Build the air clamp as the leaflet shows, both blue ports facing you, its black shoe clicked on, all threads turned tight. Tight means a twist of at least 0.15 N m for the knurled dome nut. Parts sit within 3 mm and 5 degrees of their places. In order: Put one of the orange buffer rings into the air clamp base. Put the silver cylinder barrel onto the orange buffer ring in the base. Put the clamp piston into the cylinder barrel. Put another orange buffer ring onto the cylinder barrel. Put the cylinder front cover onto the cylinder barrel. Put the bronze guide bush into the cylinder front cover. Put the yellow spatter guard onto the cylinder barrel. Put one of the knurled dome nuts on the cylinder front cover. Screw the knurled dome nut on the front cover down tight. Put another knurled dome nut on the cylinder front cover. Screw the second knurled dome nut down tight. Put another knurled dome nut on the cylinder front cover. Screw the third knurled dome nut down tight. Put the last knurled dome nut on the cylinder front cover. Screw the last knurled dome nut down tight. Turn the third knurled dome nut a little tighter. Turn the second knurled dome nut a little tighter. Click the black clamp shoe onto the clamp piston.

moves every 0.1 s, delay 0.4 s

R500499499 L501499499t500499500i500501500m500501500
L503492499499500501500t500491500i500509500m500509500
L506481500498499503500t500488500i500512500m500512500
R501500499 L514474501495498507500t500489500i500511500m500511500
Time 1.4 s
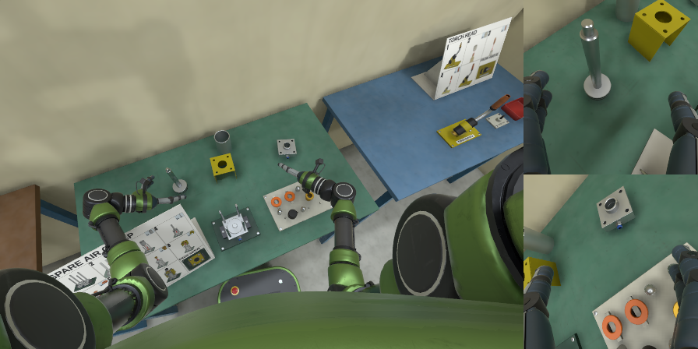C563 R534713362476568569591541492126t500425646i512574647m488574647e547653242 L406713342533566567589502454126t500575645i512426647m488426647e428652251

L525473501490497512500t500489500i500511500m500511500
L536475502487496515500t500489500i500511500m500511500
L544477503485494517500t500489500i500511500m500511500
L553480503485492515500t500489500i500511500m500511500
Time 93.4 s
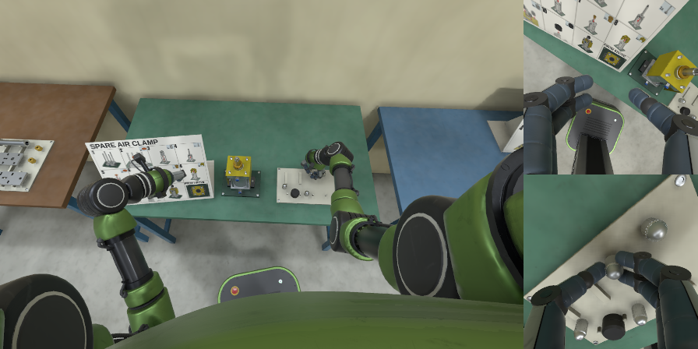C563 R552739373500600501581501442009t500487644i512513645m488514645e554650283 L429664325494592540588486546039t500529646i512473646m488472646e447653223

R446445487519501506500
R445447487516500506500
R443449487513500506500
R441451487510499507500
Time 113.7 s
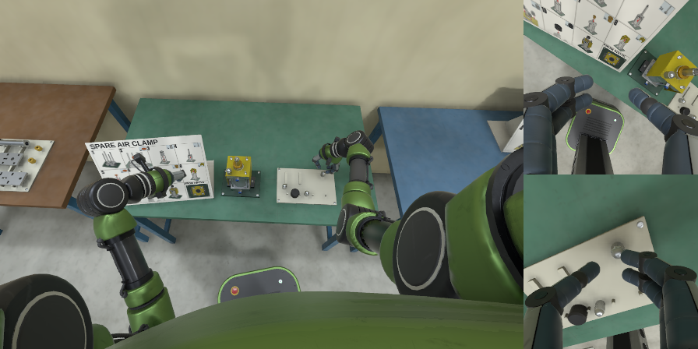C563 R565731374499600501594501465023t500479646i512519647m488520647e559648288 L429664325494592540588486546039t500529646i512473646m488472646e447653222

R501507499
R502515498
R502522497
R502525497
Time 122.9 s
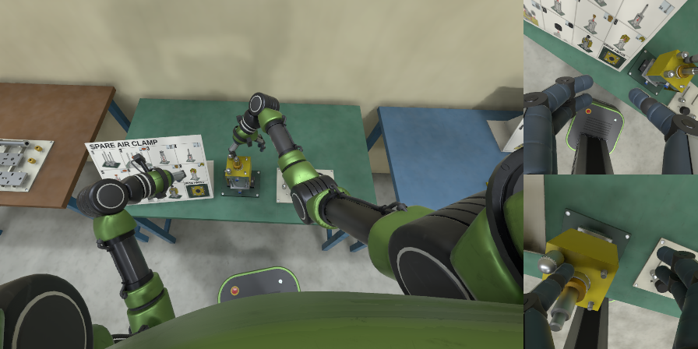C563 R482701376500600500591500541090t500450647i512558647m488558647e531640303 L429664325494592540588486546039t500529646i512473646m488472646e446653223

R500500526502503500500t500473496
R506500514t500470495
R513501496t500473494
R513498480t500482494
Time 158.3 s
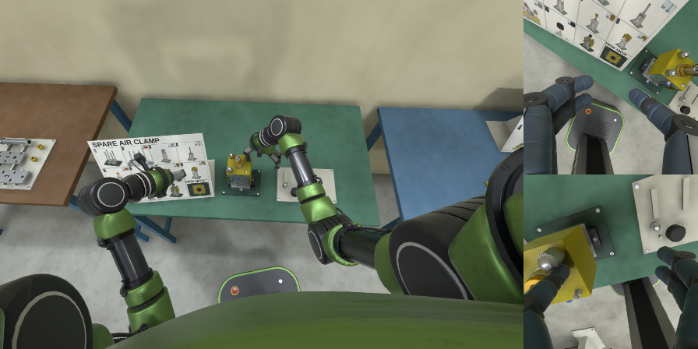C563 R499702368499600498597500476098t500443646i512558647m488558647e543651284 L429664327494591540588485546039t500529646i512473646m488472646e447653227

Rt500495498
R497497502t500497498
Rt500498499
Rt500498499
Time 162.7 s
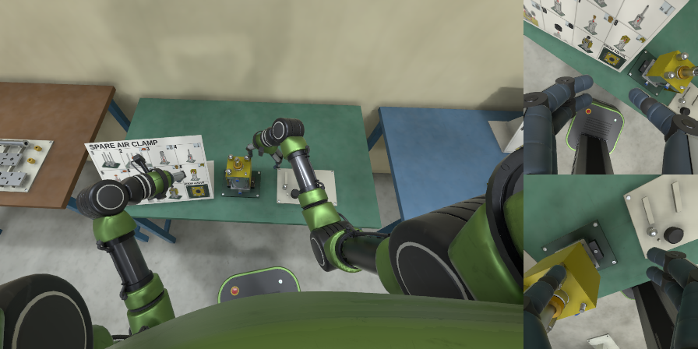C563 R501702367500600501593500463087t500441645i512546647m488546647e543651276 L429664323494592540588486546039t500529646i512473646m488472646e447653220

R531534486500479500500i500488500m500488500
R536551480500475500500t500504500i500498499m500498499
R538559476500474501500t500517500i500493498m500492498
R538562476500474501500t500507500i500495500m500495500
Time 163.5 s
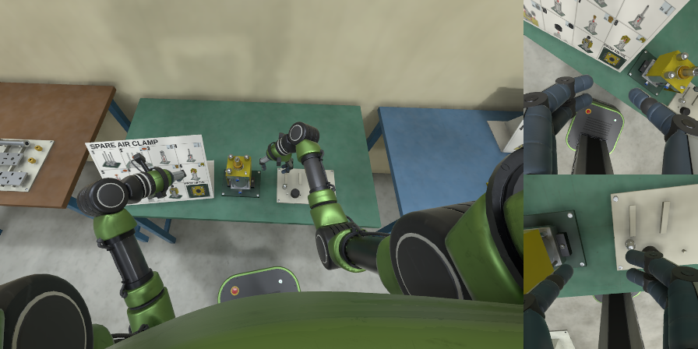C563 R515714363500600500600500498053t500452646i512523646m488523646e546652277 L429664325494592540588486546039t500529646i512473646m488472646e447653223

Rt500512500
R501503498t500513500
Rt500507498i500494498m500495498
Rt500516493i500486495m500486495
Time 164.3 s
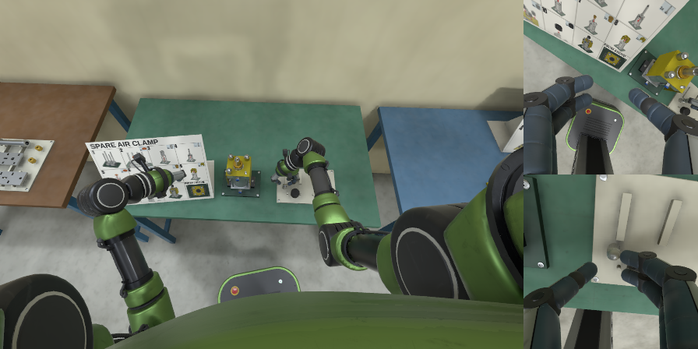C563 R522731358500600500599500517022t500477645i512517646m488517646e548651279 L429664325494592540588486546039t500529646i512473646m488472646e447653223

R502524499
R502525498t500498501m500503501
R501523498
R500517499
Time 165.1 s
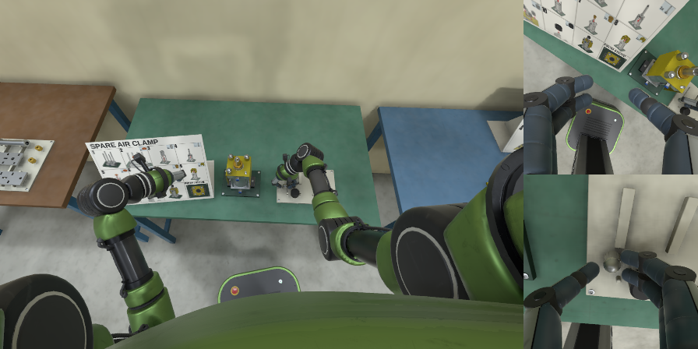C563 R523740358500600499599500517023t500479645i512519647m488519647e548650282 L429664325494592540588486546039t500529646i512473646m488472646e447653223

hold
R500501499500501500500t500504500i500496500m500495500
Rt500505500i500495500m500494500
Rt500505500i500499500m500494500
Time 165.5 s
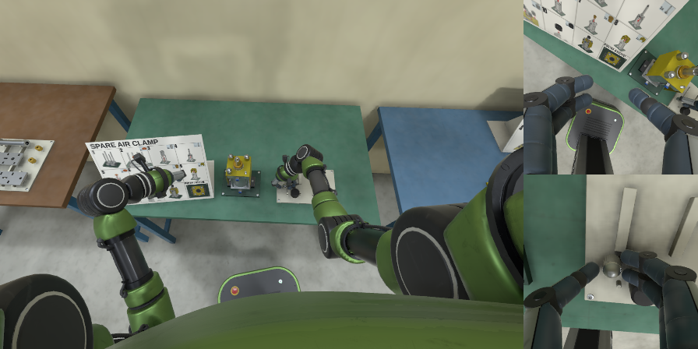C563 R523742358500600500599500517023t500479645i512519647m488519647e548650283 L429664325494592540588486546039t500529646i512473646m488472646e447653223

Rt500505500i500501500m500494500
Rt500505500i500501500m500494500
Rt500501500i500499500m500498499
Rt500503498i500495499m500496498
R500498499t500507497i500492498m500493497
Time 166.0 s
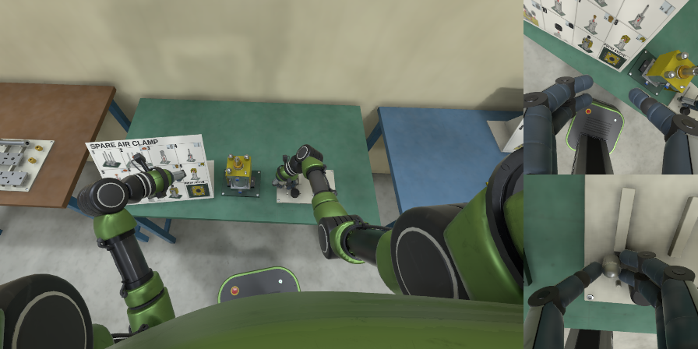C563 R523742359500600500599500516016t500483645i512518647m488514647e547650283 L429664325494592540588486546039t500529646i512473646m488472646e447653223

R498487498500499500500t500510495i500490497m500492496
R495473498501498501500t500508497
R487455498505497502500i500490497m500491497
R478443497508496502500t500505498i500495498m500492497
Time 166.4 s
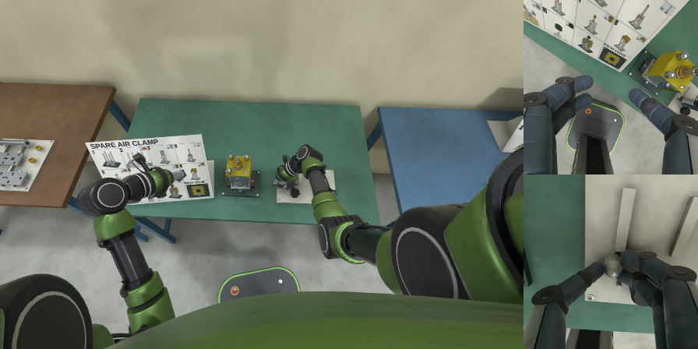C563 R523742358500600500599500516013t500485645i512519646m488512647e548650283 L429664325494592540588486546039t500529646i512473646m488472646e447653223

R469438495511494503500i500496499m500493498
R462436494512493504500t500506498i500495499m500493497
R457438494511492504500t500507498m500492497
R452439496508491503500t500508497i500494498
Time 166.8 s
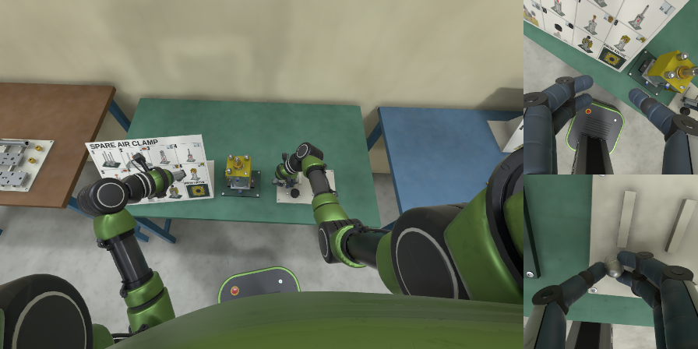C563 R521736358500600501599500517008t500488644i512515646m488512646e548651279 L429664325494592540588486546039t500529646i512473646m488472646e447653223

R448443496503490500500m500491497
R445446497499490498500i500494498
R442452497493490494500
R443460497488490491500
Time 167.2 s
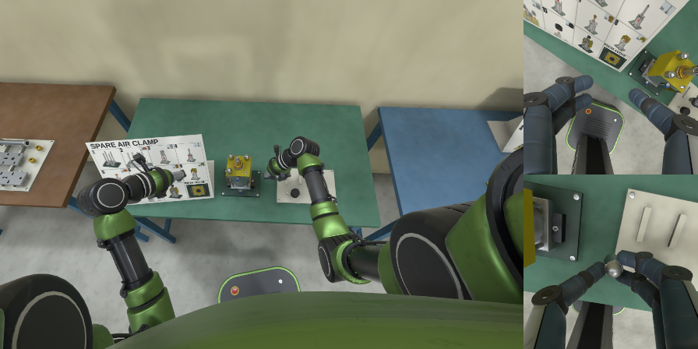C563 R511717358496599513597501523009t500487644i512515646m488511646e547653270 L429664325494592540588486546039t500529646i512473646m488472646e447653223

R453477497488492491500t500507497
R467495497490494492500t500505498i500496499m500494497
R482504497
hold
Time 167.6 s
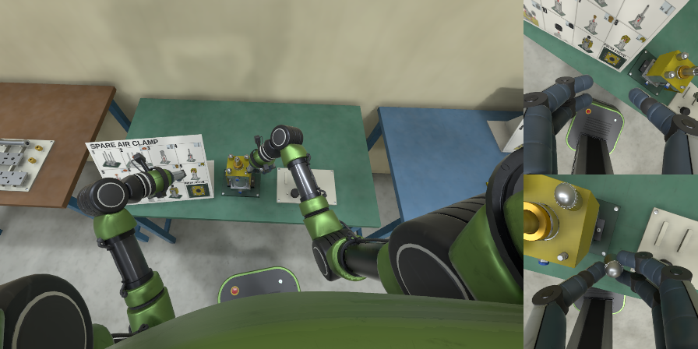C563 R495700357496599514594499533008t500487644i512515646m488511647e543652274 L429664325494592540588486546039t500529646i512473646m488472646e447653223

hold
R500500499
hold
hold
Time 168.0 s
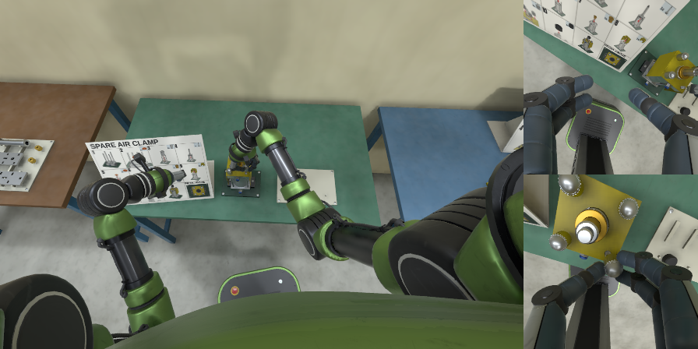C563 R483696356505600503591495541009t500487644i512515646m488511646e536648285 L429664325494592540588486546039t500529646i512473646m488472646e447653223

hold
hold
R501504499500500501500
R501508499
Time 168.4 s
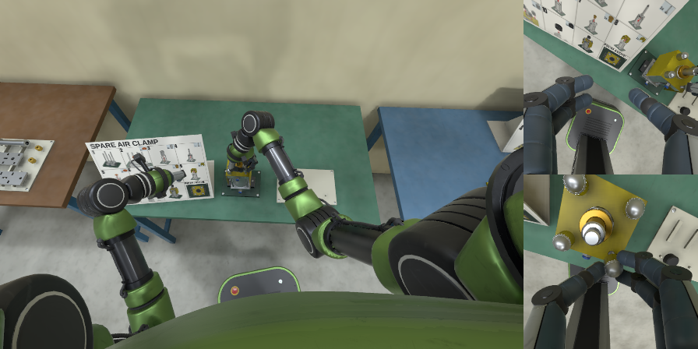C563 R482697356505600502591495541009t500487644i512515646m488511646e535648286 L429664325494592540588486546039t500529646i512473646m488472646e447653223

R502511498
R501511499
R501510499
R501510499
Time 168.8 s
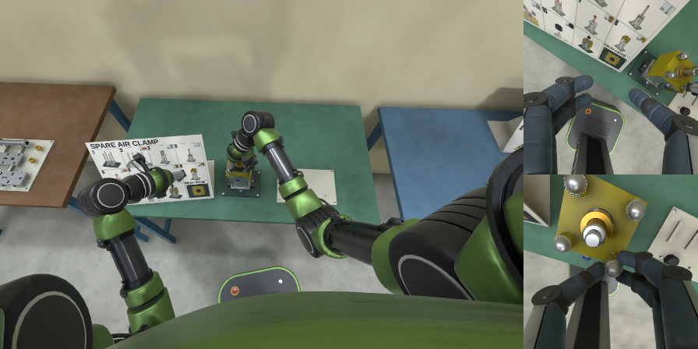C563 R482697356505600502591495541009t500487644i512515646m488511646e535648286 L429664325494592540588486546039t500529646i512473646m488472646e447653223

hold
hold
R500501500
Rt500508497i500495498m500492497
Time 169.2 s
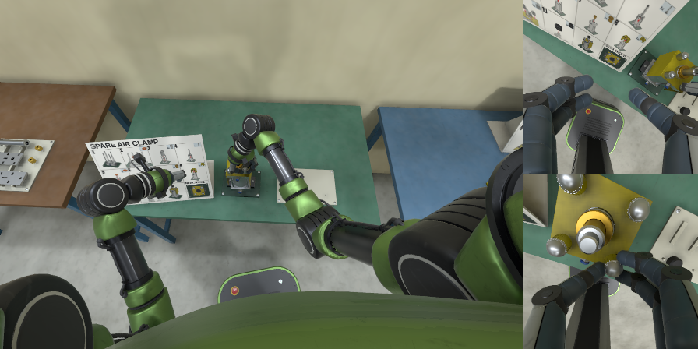C563 R482701356504600502591496541009t500487644i512515646m488511646e535648285 L429664325494592540588486546039t500529646i512473646m488472646e447653223

Rt500509497i500494498m500491497
hold
Rt500506498i500496499m500493498
Rt500502499i500499499m500498499
R501500500501501500500t500499500i500501500m500501500
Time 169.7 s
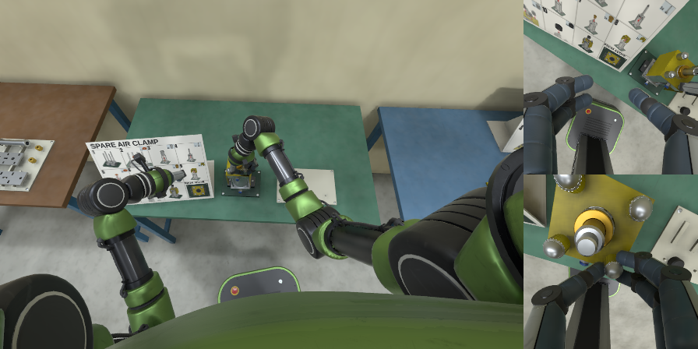C563 R482702356504600502591496541008t500487644i512514646m488511646e535648286 L429664325494592540588486546039t500529646i512473646m488472646e447653223

R502500501500501501500t500498500i500502500m500502500
R505500502t500497500i500503500m500503500
R507500503t500496500i500505500m500504500
R508500502t500487500i500512501m500515500
R508500502500500501500t500477500i500520501m500522500
R509499502t500468499i500526501m500527500
R509499503t500473500i500528500m500527500
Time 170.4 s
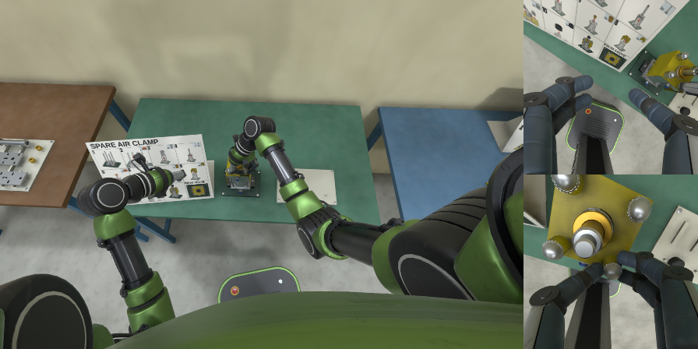C563 R482702356504600502591496540014t500484645i512516646m488513646e536648285 L429664325494592540588486546039t500529646i512473646m488472646e447653223

R508499503499499501500t500480500i500524500m500524500
R508499503i500514499
R508499503
R508499502500500501500
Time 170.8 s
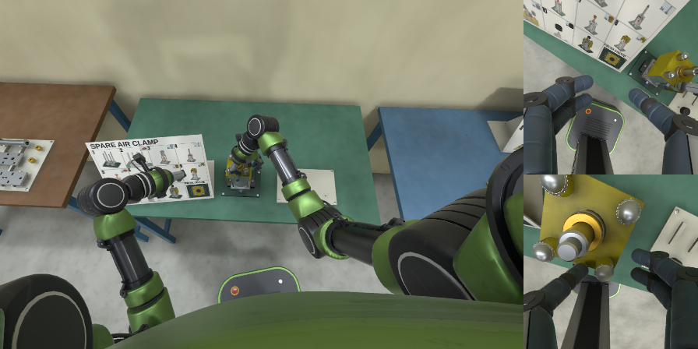C563 R485702357503600502591497540057t500461645i512535647m488534647e536648285 L429664325494592540588486546039t500529646i512473646m488472646e447653223

R508499502
R508499502500500501500
R508499502499500501500
R508500503
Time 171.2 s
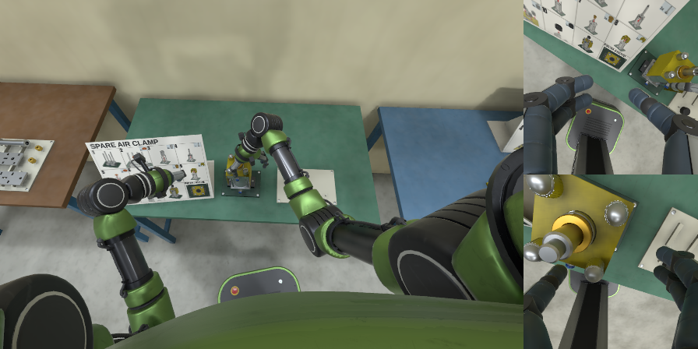C563 R487702358502600501591498541098t500441645i512557647m488557647e537648286 L429664325494592540588486546039t500529646i512473646m488472646e447653223

R508500504499500501500
R509500510
R511499517
R515499520
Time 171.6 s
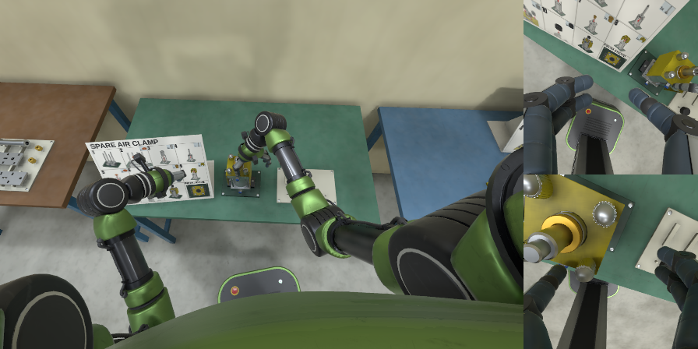C563 R489702359501600501591499541099t500441645i512558646m488558647e538648286 L429664325494592540588486546039t500529646i512473646m488472646e447653223

R519499517
R523499506
R524499495t500505501
R519499483t500506501
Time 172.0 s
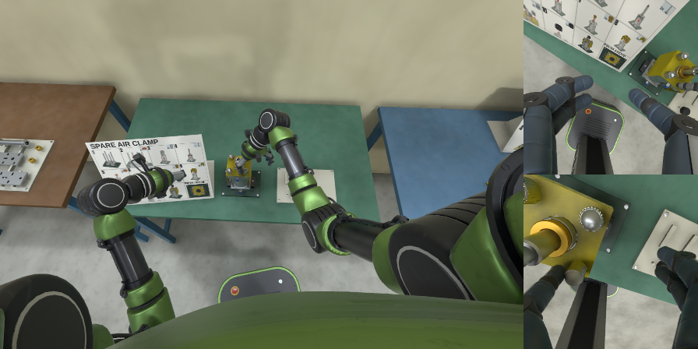C563 R492702362500600500591500541100t500441645i512558646m488558647e538648288 L429664325494592540588486546039t500529646i512473646m488472646e447653223

R510500473t500505501
R498501471
R486500480
R479500493t500496500
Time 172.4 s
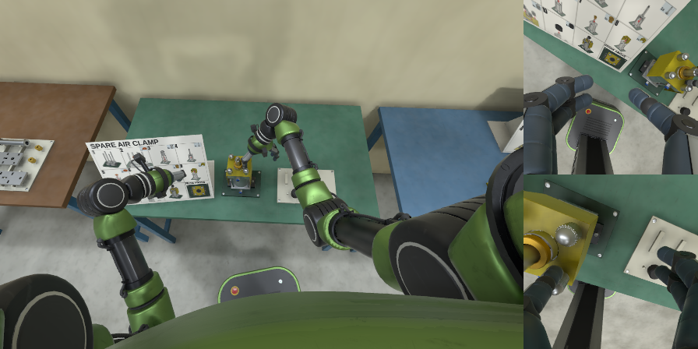C563 R498702366500600500592500540102t500438645i512558646m488558647e540647290 L429664325494592540588485546039t500529646i512473646m488472646e448653222

R477500504t500493499
R482500515t500491499
R488499522t500488498
R497498528t500487498
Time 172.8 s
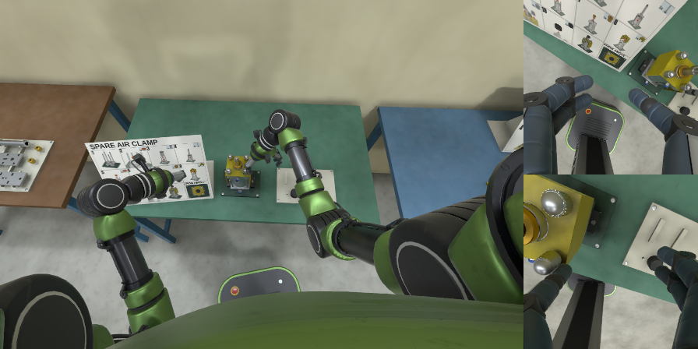C563 R498702360500600500591500540093t500448646i512558646m488558647e540649285 L429664325494592540588486546039t500529646i512473646m488472646e446653223

R508498527
R519500512t500503500
R524499496t500506501
R519498481t500506501
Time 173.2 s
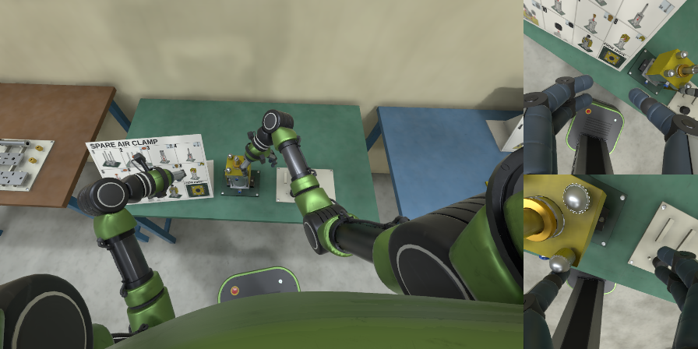C563 R493702361500600499590501544101t500439645i512558646m488558647e538648289 L429664326494591540588486546039t500529646i512473646m488472646e446653225

R510498473t500507501
R498500470t500505501
R486500477
R478499492t500496500
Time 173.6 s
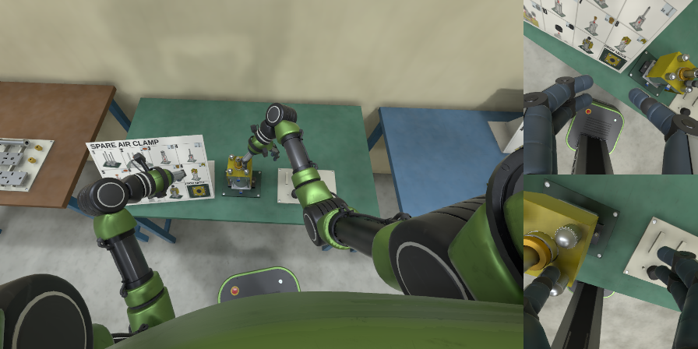C563 R498702365500600500591500541106t500434644i512558646m488558647e540647289 L429665325494592539588485546039t500529646i512473646m488472646e448653222

R477500504t500493499
R482500515t500491499
R489499523t500490499
R499498527t500494499
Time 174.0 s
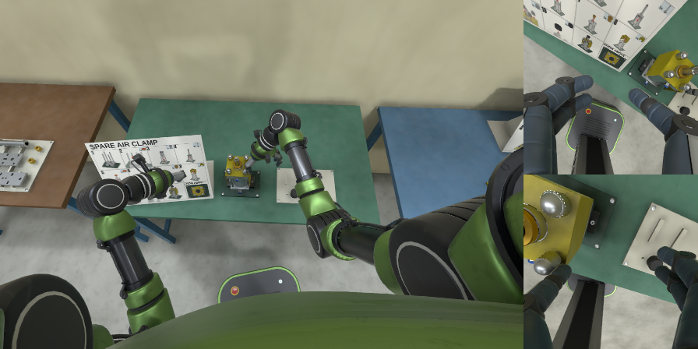C563 R498702360500600500592500540093t500447646i512558646m488558647e540649285 L429664325494592540588486546039t500529646i512473646m488472646e446653223

R512499521t500501500
R521499507t500504501
R524498494t500504501
R518499481t500505501
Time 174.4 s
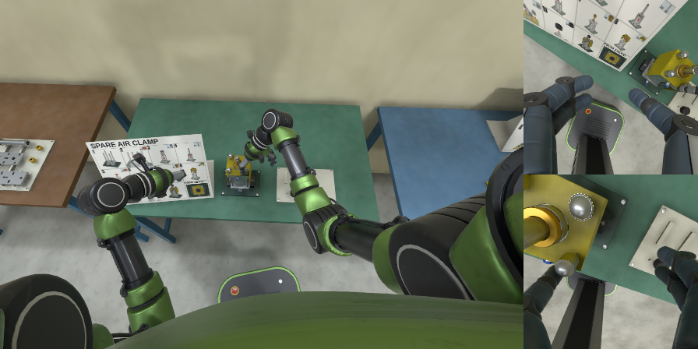C563 R493702362500600499590500543104t500436645i512558646m488558647e538648289 L429664326494592540588486546039t500529646i512473646m488472646e447653224

R508500473t500505501
R496501471t500502500
R484499480
R479499493t500495499
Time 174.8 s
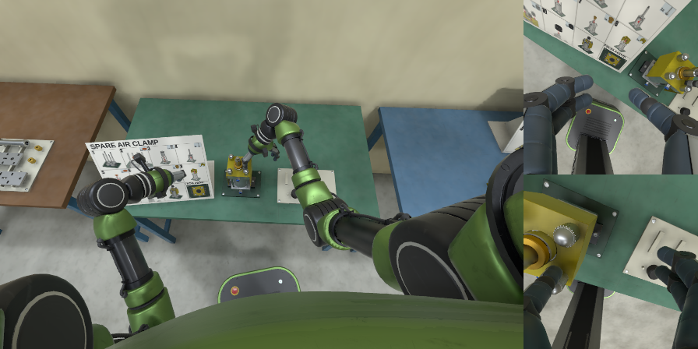C563 R498702366500600500591500541104t500437645i512558646m488558647e540647289 L429664324494592540588486546039t500529646i512473646m488472646e448653222

R477500504t500493499
R482499515t500490499
R488498522t500489498
R498497528t500491498
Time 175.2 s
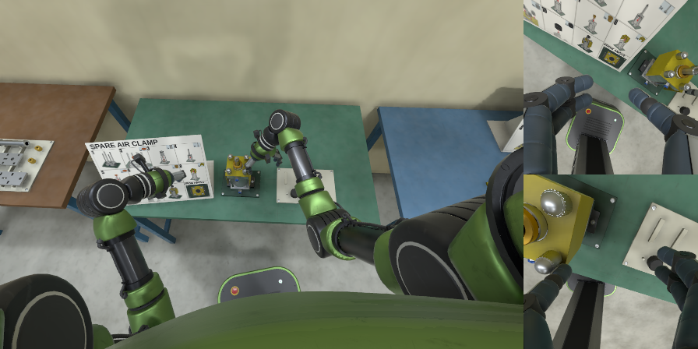C563 R498702360500600500592500540093t500447646i512558646m488558647e540649285 L429664325494592540588486546039t500529646i512473646m488472646e447653223

R510499523
R520500509t500503501
R523499494t500505501
R518498481t500506501
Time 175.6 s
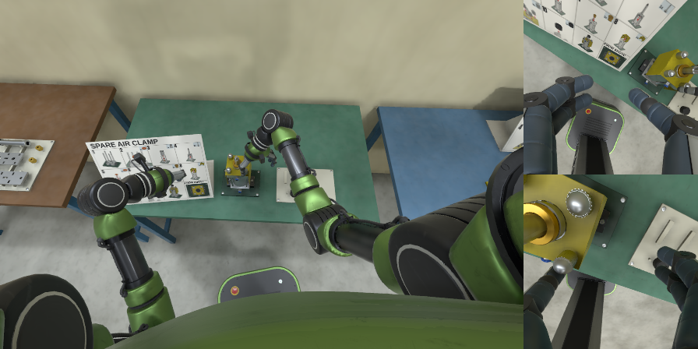C563 R493702362500600499590500543104t500436645i512558646m488558647e538648290 L429664326494592540588486546039t500529646i512473646m488472646e446653225

R509499473t500506501
R497500470t500504501
R485500479t500498500
R478499493t500496500
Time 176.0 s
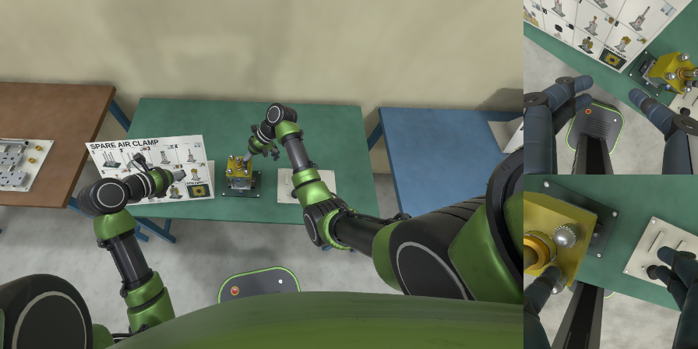C563 R498702365500600500591500541105t500435644i512558646m488558647e540647289 L429664325494592540588486546039t500529646i512473646m488472646e448653222

R477500504t500492499
R482500515t500490499
R487500522t500485498
R494500527t500482497
